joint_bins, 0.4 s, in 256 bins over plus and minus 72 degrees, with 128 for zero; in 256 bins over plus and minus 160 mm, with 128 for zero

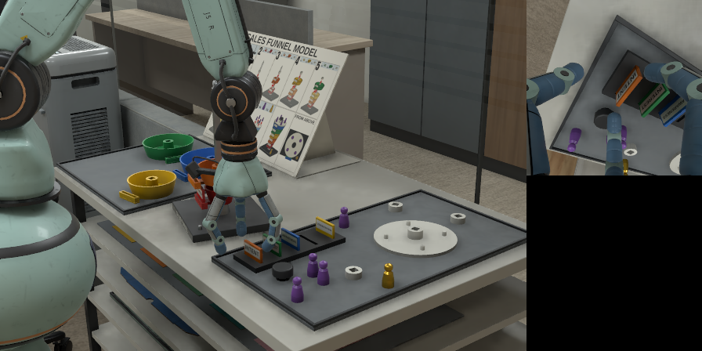R joints 28 26 134 15 14 -44, 287 -166 837, 0 0 -100, 100 3 0, 70, tips 0 -43 147, 37 21 146, -37 22 147. Torso joints 275. Base. Camera -327 -1188 1389, 51 79 -34, 83 -55 -3

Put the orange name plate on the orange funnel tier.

128 133 127 134 124 122 126 128 128 128 128 128 128 128 128 128 128 128 128 128
